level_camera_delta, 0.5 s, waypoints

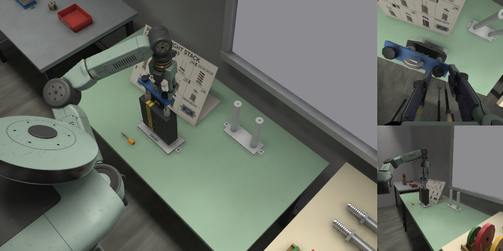R -96 1063 894, 0 100 0, 91 -1 -41, 38. Base. Camera 1418, -1 82 57, 100 1 0

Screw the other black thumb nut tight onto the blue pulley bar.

R498502502500369500500 B500500500
